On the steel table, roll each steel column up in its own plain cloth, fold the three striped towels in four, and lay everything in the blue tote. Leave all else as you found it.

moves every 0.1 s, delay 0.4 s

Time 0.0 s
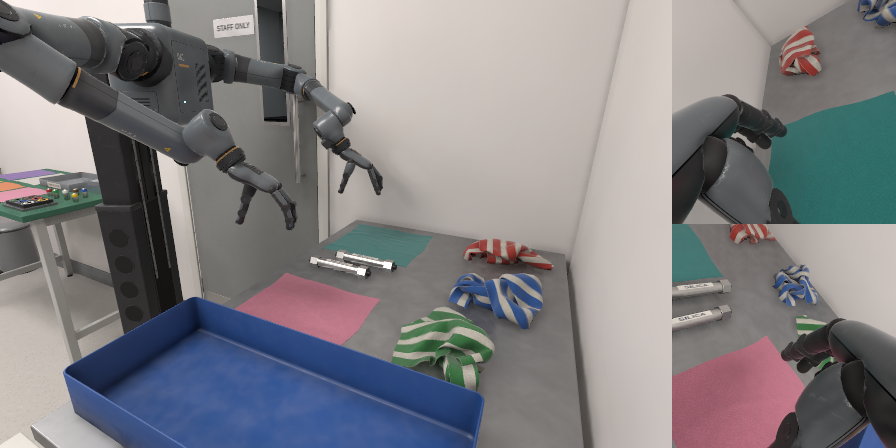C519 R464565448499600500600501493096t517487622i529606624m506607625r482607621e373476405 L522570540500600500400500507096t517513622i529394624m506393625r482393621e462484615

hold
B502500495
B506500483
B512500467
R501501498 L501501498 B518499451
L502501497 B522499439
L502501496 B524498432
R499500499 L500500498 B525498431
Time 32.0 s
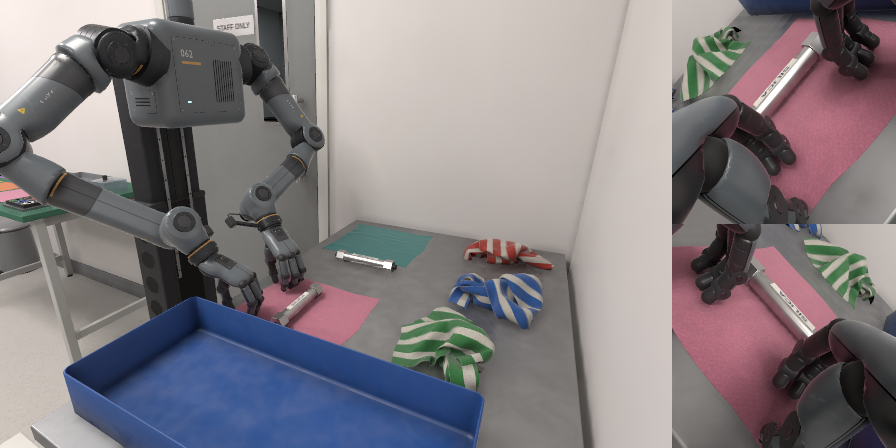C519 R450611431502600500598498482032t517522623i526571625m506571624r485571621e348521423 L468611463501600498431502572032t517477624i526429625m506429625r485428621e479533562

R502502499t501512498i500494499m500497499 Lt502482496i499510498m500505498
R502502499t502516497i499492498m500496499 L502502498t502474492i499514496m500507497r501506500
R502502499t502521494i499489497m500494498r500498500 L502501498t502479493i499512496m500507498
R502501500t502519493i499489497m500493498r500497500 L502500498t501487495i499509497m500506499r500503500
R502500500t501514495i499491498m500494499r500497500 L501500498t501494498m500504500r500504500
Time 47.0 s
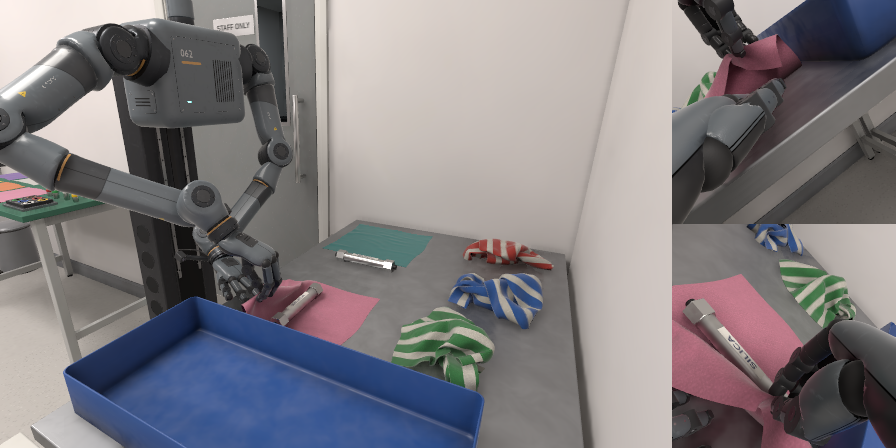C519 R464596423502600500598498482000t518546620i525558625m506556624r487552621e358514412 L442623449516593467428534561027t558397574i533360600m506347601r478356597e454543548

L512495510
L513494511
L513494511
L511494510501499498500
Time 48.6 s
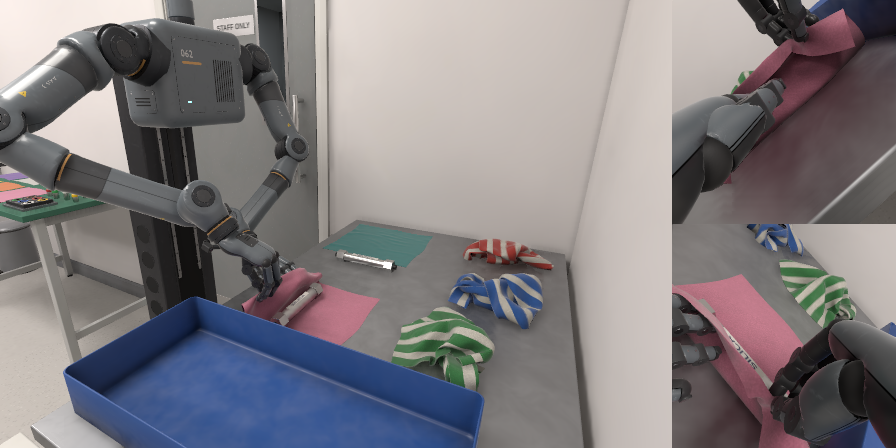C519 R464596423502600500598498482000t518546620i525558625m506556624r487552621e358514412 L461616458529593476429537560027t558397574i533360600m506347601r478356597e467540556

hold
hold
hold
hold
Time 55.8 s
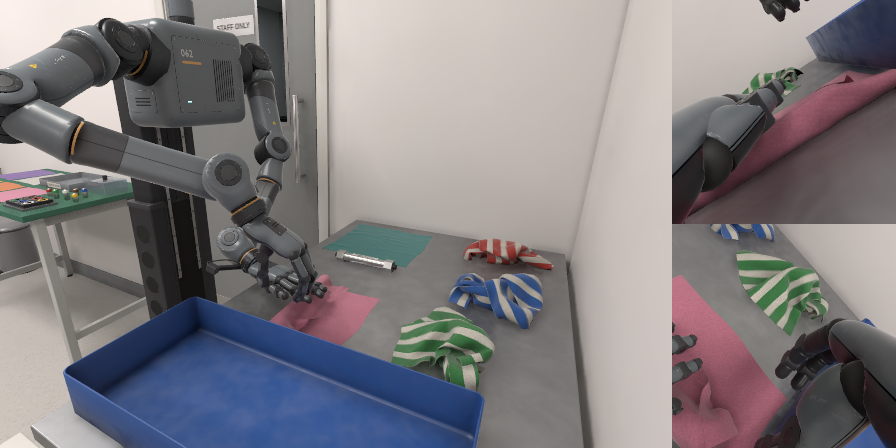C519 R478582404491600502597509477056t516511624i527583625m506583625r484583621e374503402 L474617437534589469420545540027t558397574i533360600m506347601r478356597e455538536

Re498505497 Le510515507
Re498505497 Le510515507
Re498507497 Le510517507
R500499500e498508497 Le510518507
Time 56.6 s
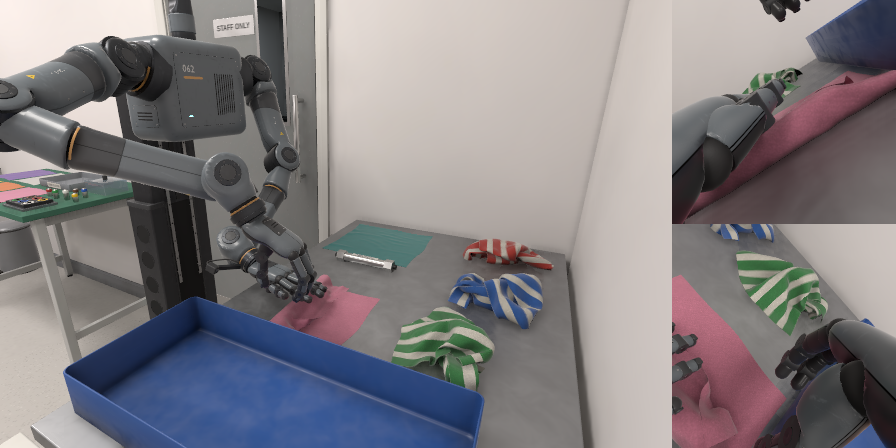C519 R478582404492600502597509477056t516511624i527583625m506583625r484583621e373507400 L474617437534589469420545540027t558397574i533360600m506347601r478356597e462548540

Re498509498 Le508519504
R499500500e498508498 Le507518504
Re498507498 L500500500e505516503
R500500500e499506499 Le504513502
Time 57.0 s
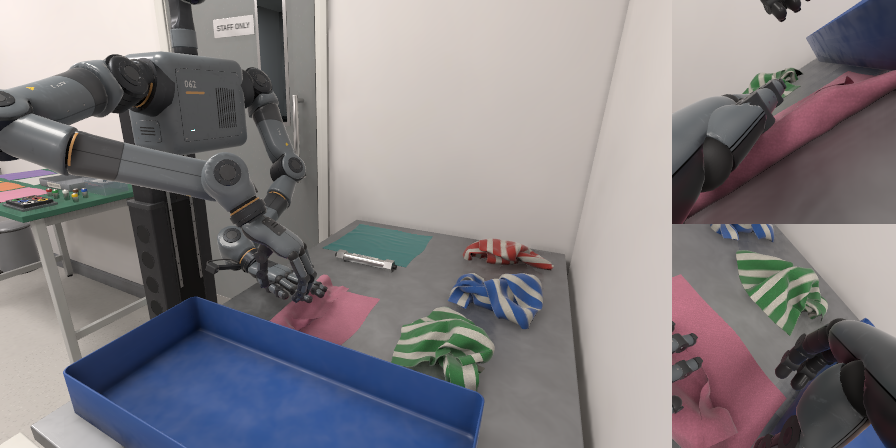C519 R478582404492600502597509477056t516511624i527583625m506583625r484583621e372510399 L474617437534589469420545540027t558397574i533360600m506347601r478356597e466557542

Re500506499 Le503511502
R500501500
Re500503500 L500501500e501505501
hold
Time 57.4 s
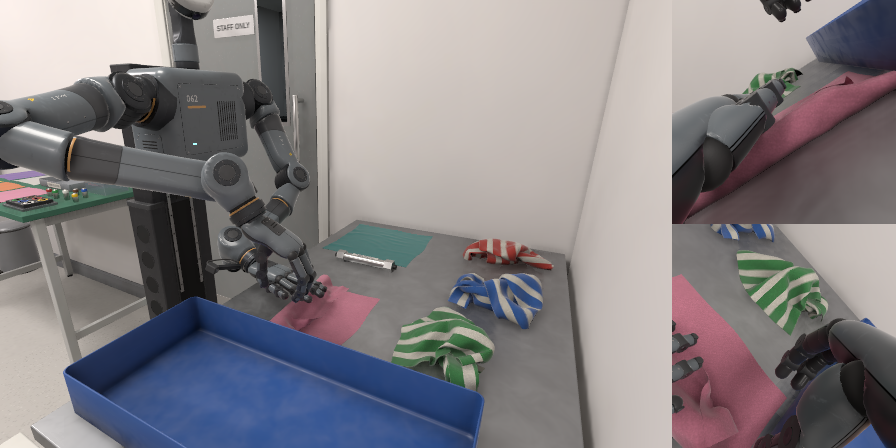C519 R478582404492600502597508477056t516511624i527583625m506583625r484583621e371513398 L474617437534589469420545540027t558397574i533360600m506347601r478356597e468562544

hold
hold
hold
L499503500499500500500
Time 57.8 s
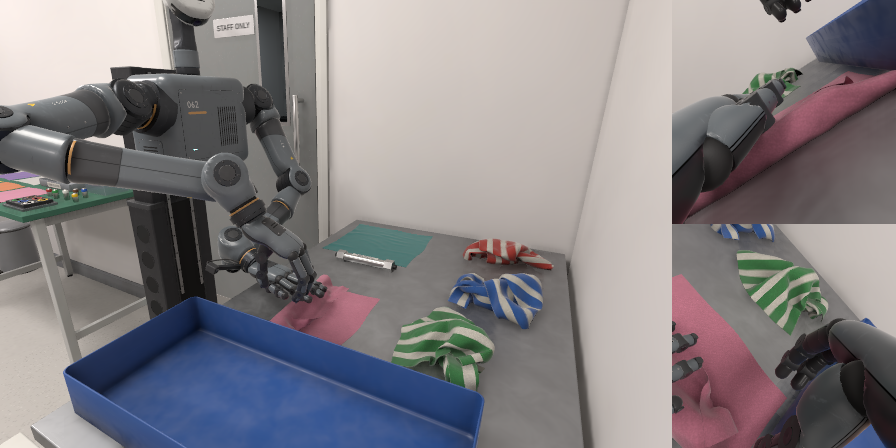C519 R478583404492600502597509477056t516511624i527583625m506583625r484583621e371515398 L474617437534589469420545540027t558397574i533360600m506347601r478356597e469566544

L499506499498501500500
L498507498
L498507499499501500500
L498507499498501500500
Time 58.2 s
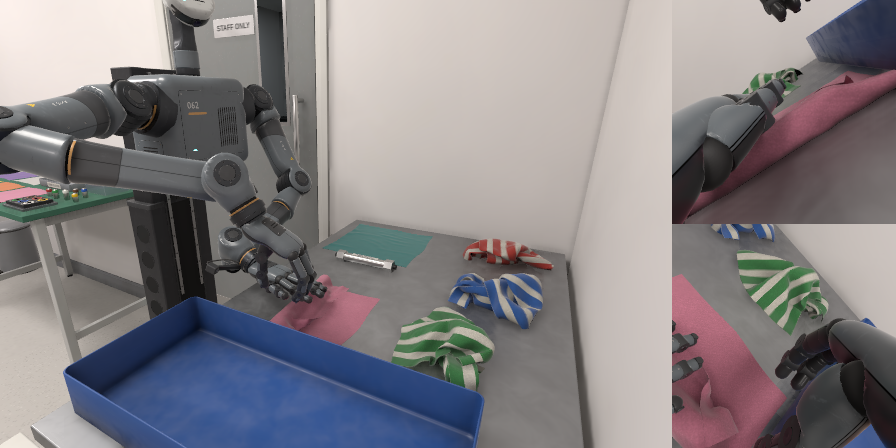C519 R478582404492600502597509477056t516511624i527583625m506583625r484583621e371515398 L474617437534589469420545540027t558397574i533360600m506347601r478356597e469566544

L499507499
hold
hold
hold
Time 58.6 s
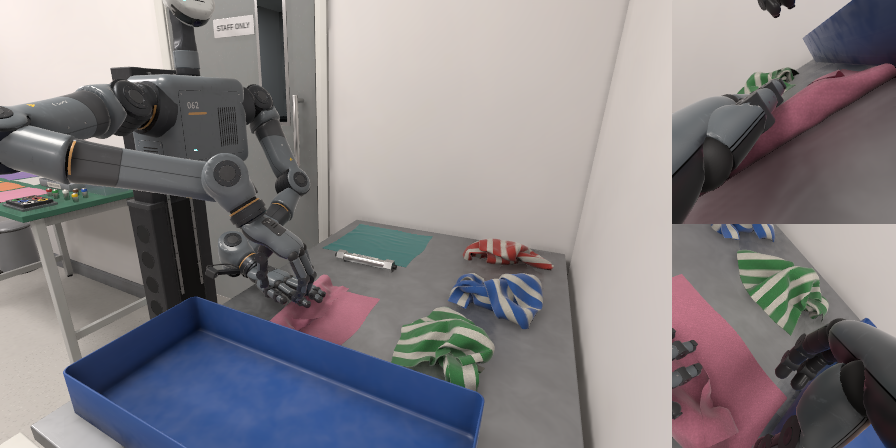C519 R478582404492600502597509477056t516511624i527583625m506583625r484583621e371515398 L473620436534588466421546540027t558397574i533360600m506347601r478356597e468566544

L500502500
L500505500
hold
hold
Li500500499
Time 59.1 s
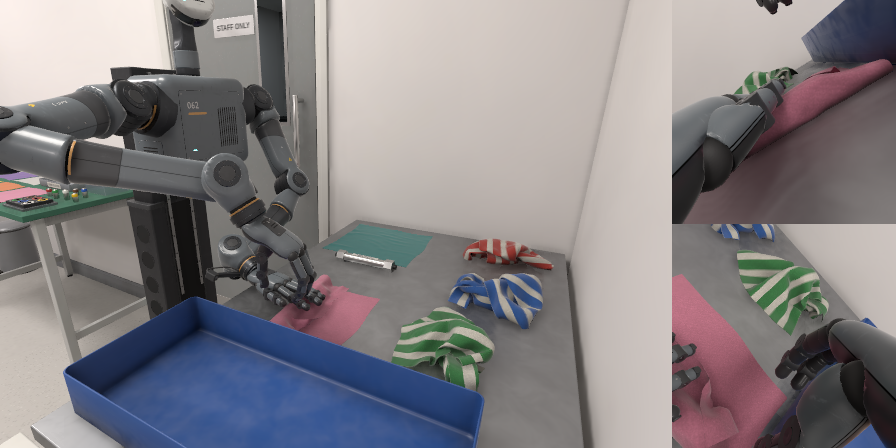C519 R478582404492600502597509477056t516511624i527583625m506583625r484583621e371515398 L473621436534588465421546540027t558397574i533360600m506347601r478356597e467567544

Li500500499
Li501496494
L500503500i501495492
L500504500i501495492
L497502502i500498495
L493501504i500498495
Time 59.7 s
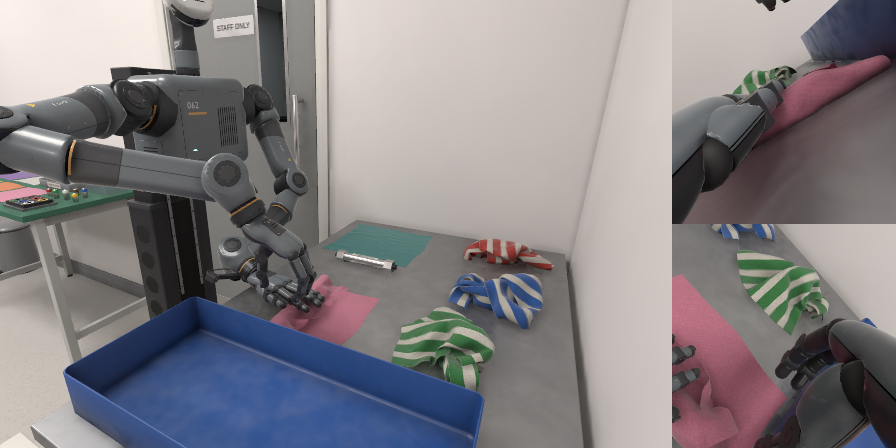C519 R478582404492600502597509477056t516511624i527583625m506583625r484583621e371515398 L473622436534587465421546540027t558397574i533361601m506347601r478356597e467567544

L491500505i500500498r500501501
L491500505i500500501r500502502
L491501506i500502504
L491500506i500502503r500502503
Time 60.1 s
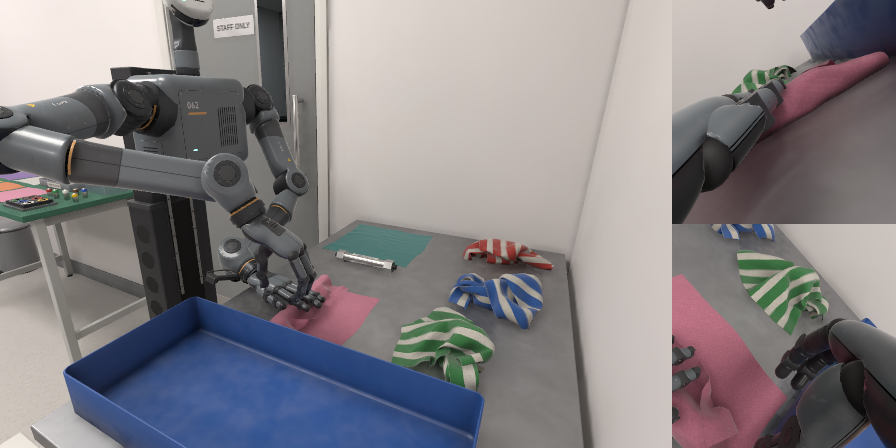C519 R478582404492600502597509477056t516511624i527583625m506583625r484583621e371515398 L473623436534587465421547540029t558397574i533356596m506347601r478355596e466567544

L491500505i500501501
L491500505r500502503e500501501
L490500505
L491500505r500503504
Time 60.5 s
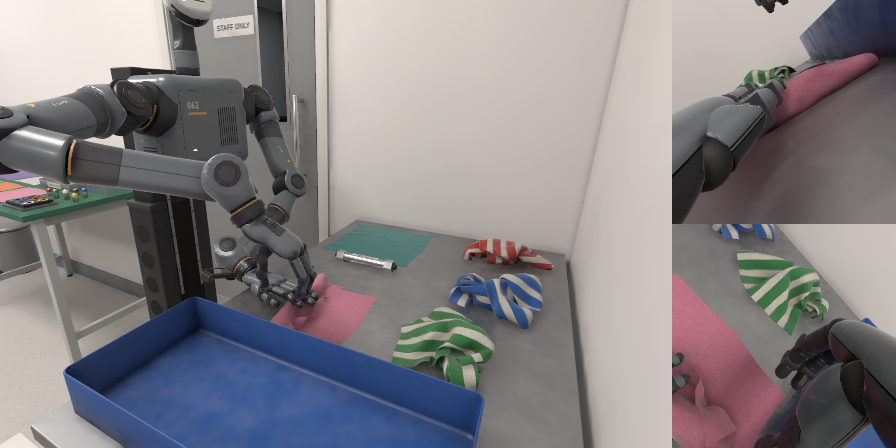C519 R478582404492600502597509477056t516511624i527583625m506583625r484583621e371515398 L468623438534587465421547540028t558397574i533357596m506347601r478355596e465568545

L491500505
L492501505r500503503
L495501504r501505505
L498502502r501506506
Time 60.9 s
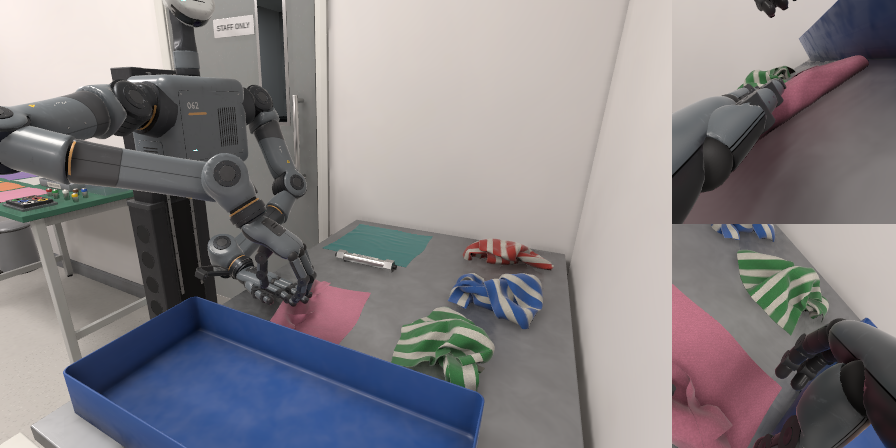C519 R478583404492600502597509477056t516511624i527583625m506583625r484583621e371515398 L465622440534587465421547540028t558397574i533358596m506347601r478355596e465569546

Lr501506506
Lr500501500
Lr500501499
Lr500501499
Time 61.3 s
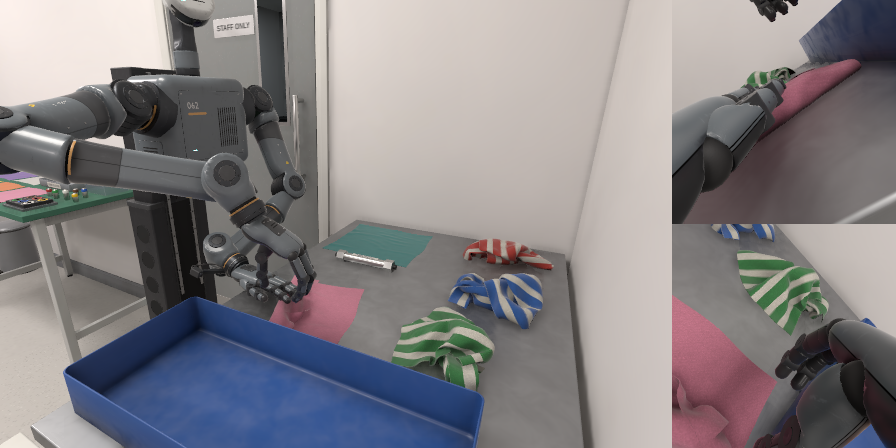C519 R478582404492600502597509477056t516511624i527583625m506583625r484583621e371515398 L462622442534587465422547540028t558397574i533357596m506347601r478356597e464569547

Lr500501499
Lr500501499
L500502500r500501498
L500494501r500500497
L501485502499500501500r500499496
L501481503r500499499
L501482504r500499501
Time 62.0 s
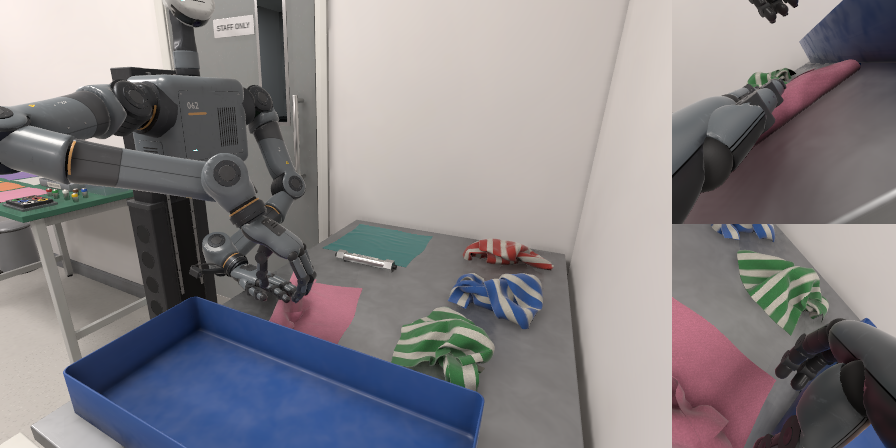C519 R478582404492600502597509477056t516511624i527583625m506583625r484583621e371515398 L462622442535587465422547540028t558397574i533357596m506347601r478356598e464569547

L502484506502502501500e511496506
L502486509505504502500
L504487513506505502500
L505488518505505502500
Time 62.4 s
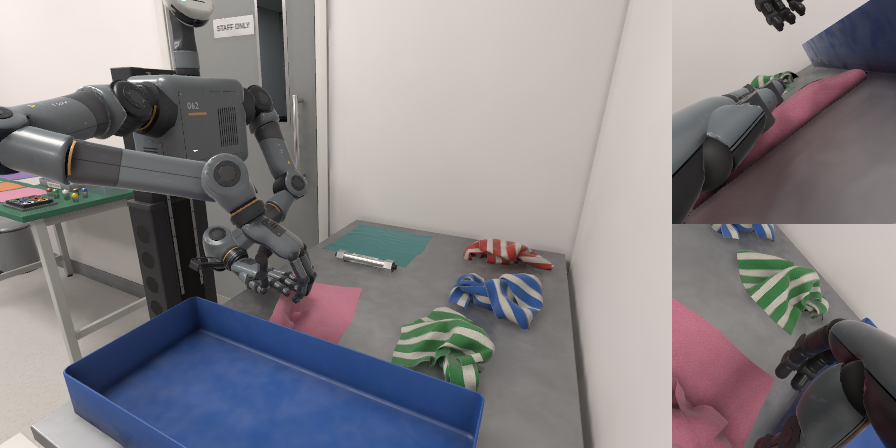C519 R478583404492600502597509477056t516511624i527583625m506583625r484583621e371515398 L462617443534587465421547540028t558397574i533357596m506347601r478356595e465569549

L506488522505505502500
L508488526506505502500e518492524
L509490530506505502500e519490527
L510491533506505502500e518489531
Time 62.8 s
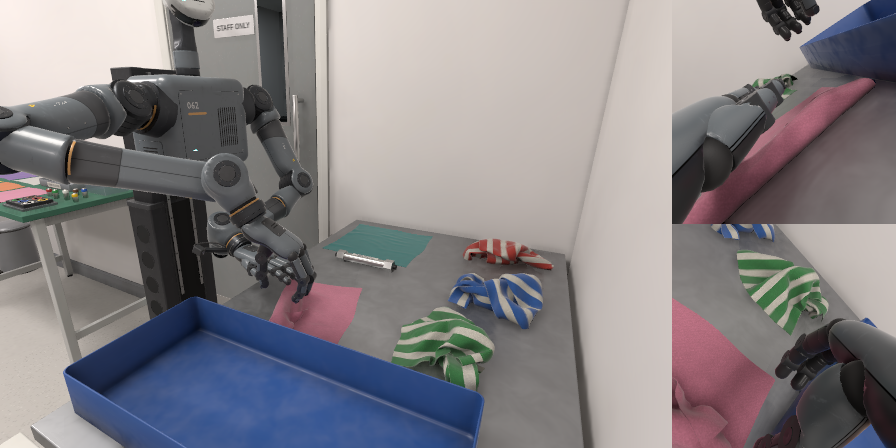C519 R478583404492600502597509477056t516511624i527583625m506583625r484583621e371515398 L463610448529590469423542548028t558397574i533357596m506347601r478356597e472567555

L511492537506504502500e517486535
L512493540505504501500e516483538
L512495544505505501500e515479543
L512496543506505502500e512476543
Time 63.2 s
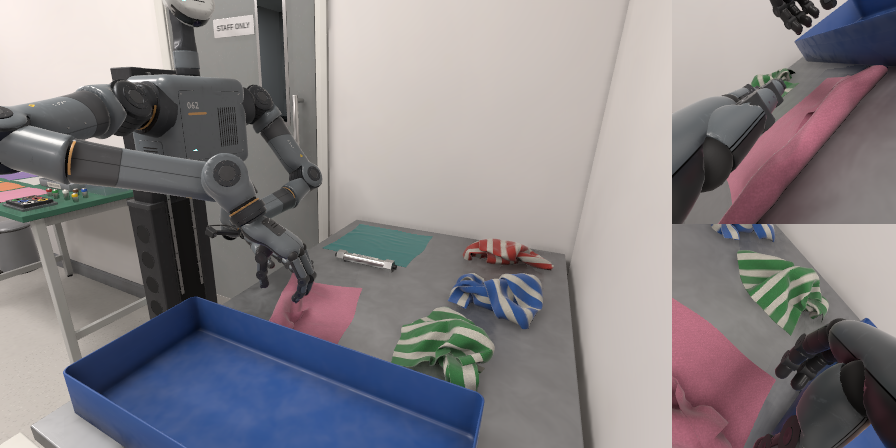C519 R478582404492600502597509477056t516511624i527583625m506583625r484583621e371515398 L465606458525593473425536556028t558397574i533357596m506347601r478356597e478564564

L508498527e507484526
hold
hold
hold
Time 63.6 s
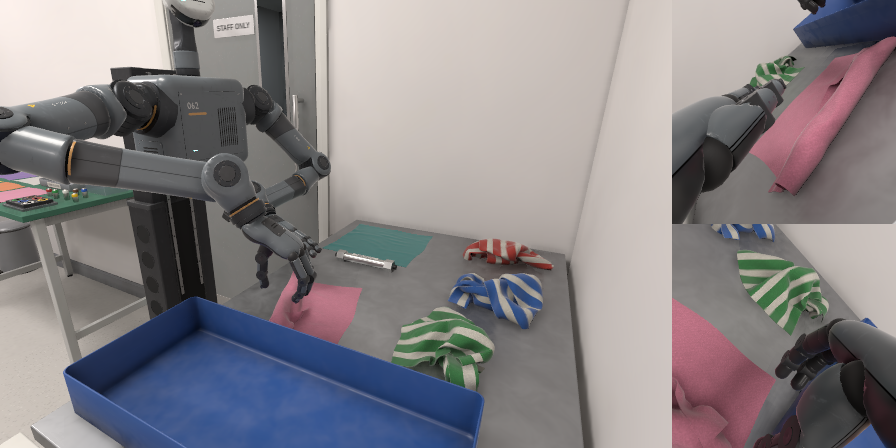C519 R478583404492600502597509477056t516511624i527583625m506583625r484583621e371515398 L470603476521596479429530564028t558397574i533357596m506347601r478356597e485557581

L500500500
hold
L501500501
L501500501
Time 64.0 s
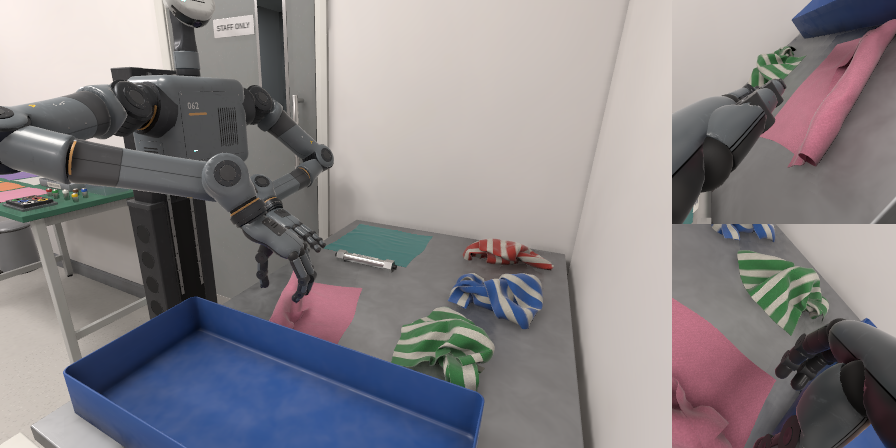C519 R478582404492600502597509477056t516511624i527583625m506583625r484583621e371515398 L472602483519596482430526566028t558397574i533357596m506347601r478356597e486553588

hold
hold
hold
R498504522499499497500t500499500
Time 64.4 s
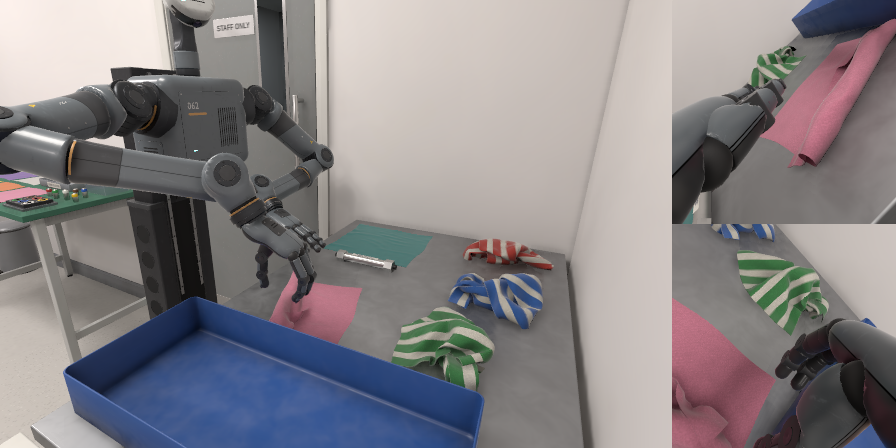C519 R478582404492600502597509477056t516511624i527583625m506583625r484583621e371515398 L472602483519596482430526566028t558397574i533357596m506347601r478356597e486553588

R497509543499497495500i500501500m500501500r500501500
R496512550499497494500
R497512546499497493500t500499500i500501500r500501500
R497513540499497493500m500501500
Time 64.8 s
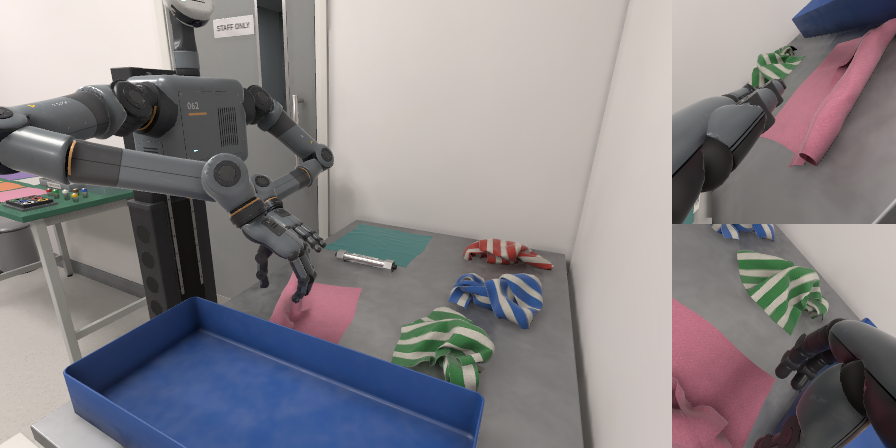C519 R478583408493600502597507478056t516511624i527583625m506583625r484583621e370516398 L472602483519596482430526566028t558397574i533357596m506347601r478356597e487553588

R497514534499497494500t500499500i500501500m500501500r500501500
R497514528499497494500m500501500
R497515522499498494500
R496516518500499495500
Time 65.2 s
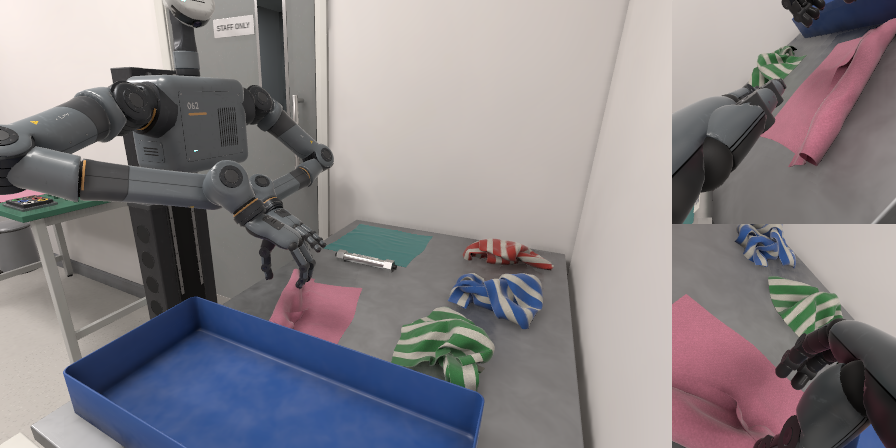C519 R477588426502600500598498482057t516510624i527584625m506584625r484584621e369523400 L472602483519596482430526566028t558397574i533357596m506347601r478356597e487553588

R497516513500499497500
R498517509499500498500
R498517507500500498500
R498511504
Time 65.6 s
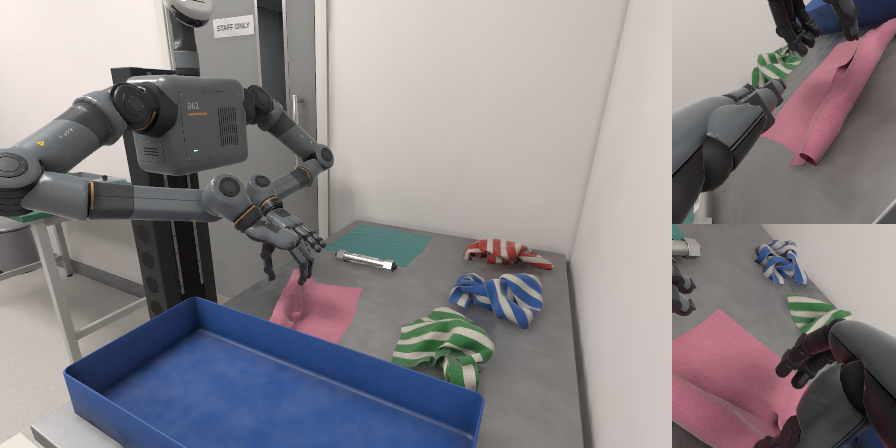C519 R476594437510599499598490485059t516509624i527585625m506585625r484585621e366533404 L472602483519596482430526566028t558397574i533357596m506347601r478356597e487553588

hold
hold
hold
R500505500
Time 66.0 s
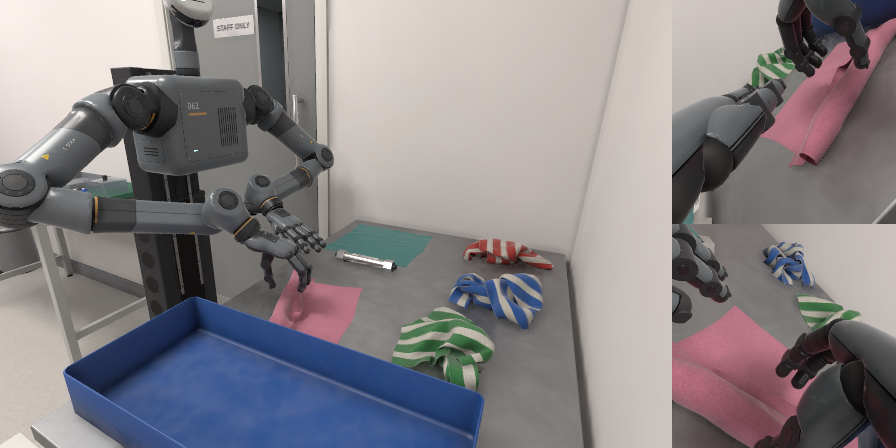C519 R475601441513599498598486486059t516509624i527585625m506585625r484585621e364541408 L472602483519596482430526566028t558397574i533357596m506347601r478356597e487553588

R499511500
R499514500e500505503
R498513500e500504503
R498513500e499505504
R498513501e499506505
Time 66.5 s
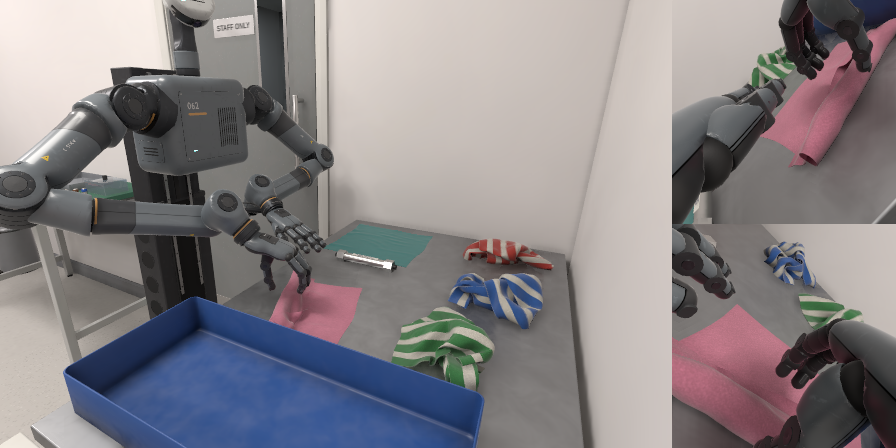C519 R475602441513599498598486486059t516509624i527585625m506585625r484585621e364541408 L472602483519596482430526566028t558397574i533357596m506347601r478356597e487553588

R500508501e499504503
R500503500e500502501
hold
L500500500
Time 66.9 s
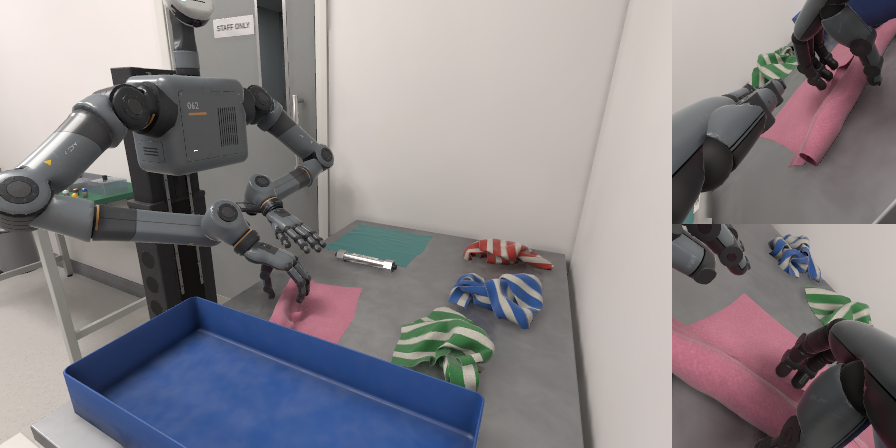C519 R474608441513599499598487486059t516509624i527585625m506585625r484585621e363543410 L472602483519596482430526566028t558397574i533357596m506347601r478356597e486553588

R500500500t500499500
hold
Rt500504500i500495500m500495500r500495500
hold
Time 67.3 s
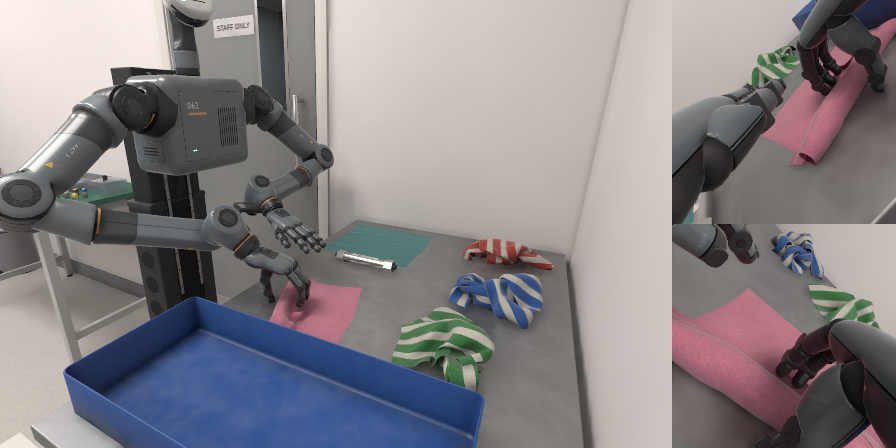C519 R474610441513599499598487486059t517509624i527585625m506585625r484585621e363545411 L472602483519596482430526566028t558397574i533357596m506347601r478356597e486553588

Ri500495500m500495500r500495500
Rt500504500i500495500m500495500r500495500
Rt500504500i500495500m500495500r500495500
Ri500495500m500495500r500495500
Rt500504500i500495500m500495500r500495500
Rt500504500i500495500m500495500r500495500
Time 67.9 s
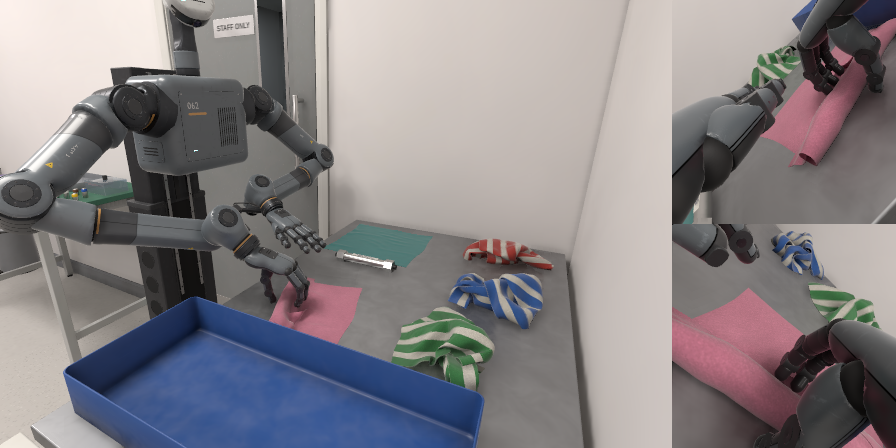C519 R474610441513599498598487486050t517513624i527580625m506580625r484580621e363545411 L472602483519596482430526566028t558397574i533357596m506347601r478356597e486553588

Rt500504500i500495500m500495500r500495500
Rt500505500i500495500m500495500r500495500
Rt500505500i500495500m500495500r501494500
Rt500505500i500495500m500494500r501494500
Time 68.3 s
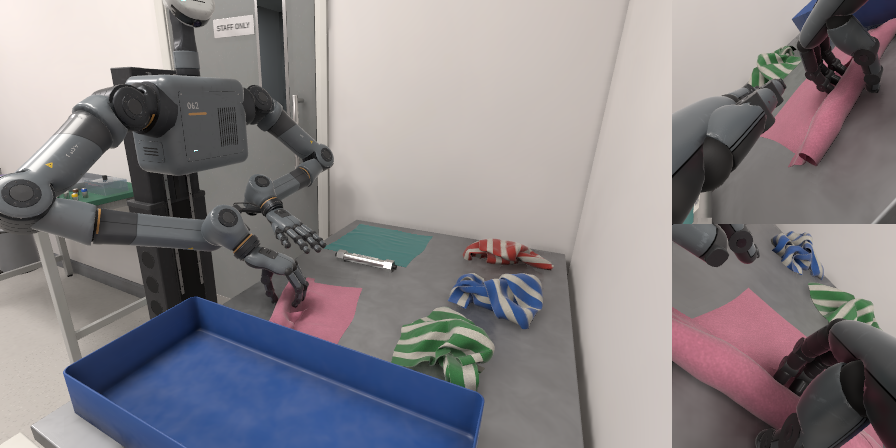C519 R474610441513599498598487486038t517518624i526572625m506572625r485573621e363545411 L472602483519596482430526566028t558397574i533357596m506347601r478356597e486553588

Rt500505500i500495500m500494500r501494500
Rt500505500i500495500m500494500r501494499
Rt500506500i500495500m500494500r501494499
Rt500503499i499494500m500493499r501494499
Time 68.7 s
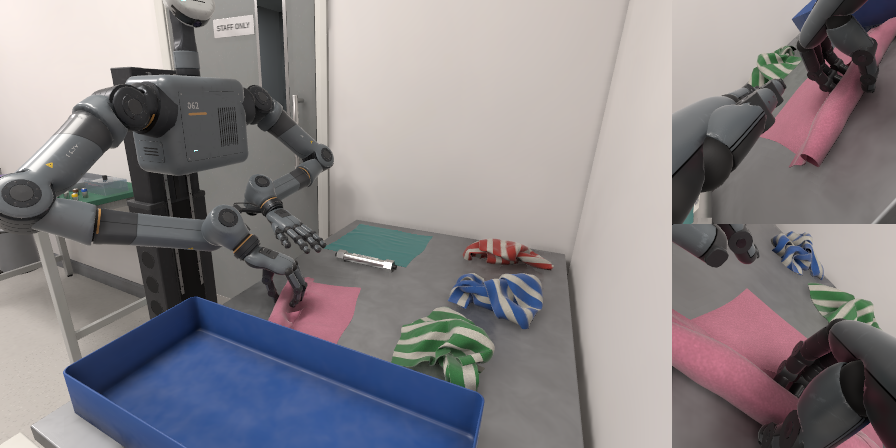C519 R474610441513599498598486486029t517522624i525567625m506568625r486568621e363545411 L472602483519596482430526566028t558397574i533357596m506347601r478356597e486553588

Ri499493500m500493499r501494500
Ri499492499m500497499r501494500
Ri499491499r501494500
Ri500495499m500497499r501492499
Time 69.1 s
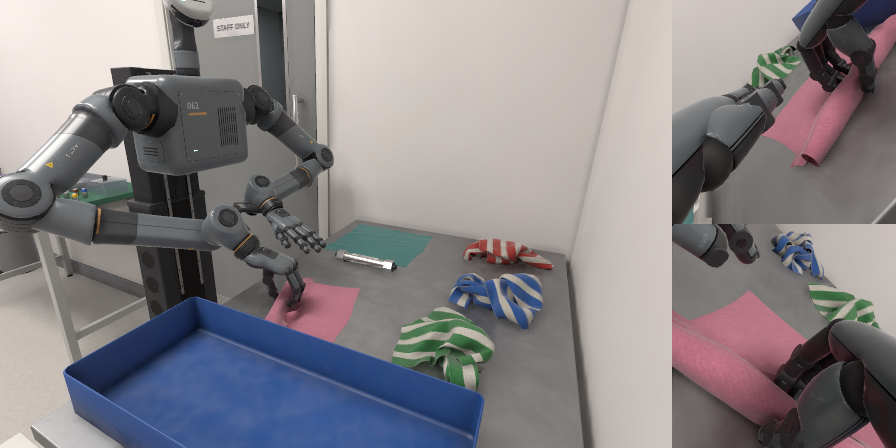C519 R474610441513599499598486486024t516522625i525563625m506563626r486562621e363545411 L472602483519596482430526566028t558397574i533357596m506347601r478356597e486553588

Rt501518497i499490497m500495498
Rt502529493i499485494m500492497r500494497
Rt503538489i498481492m500491496r501493497
hold
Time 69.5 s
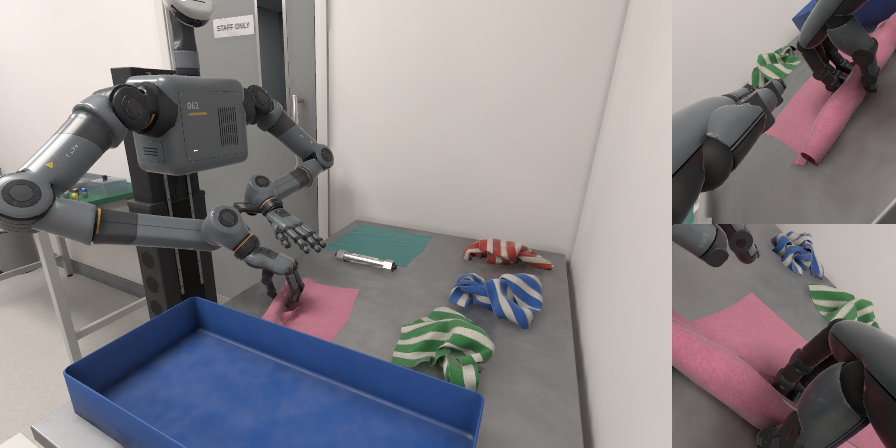C519 R474610441513599498598486486024t516519624i525559626m506560625r487558622e363545411 L472602483519596482430526566028t558397574i533357596m506347601r478356597e486553588

Rr500495498
Rt504538488i498481492m500491497
hold
Rt504538488i498480492m500490496
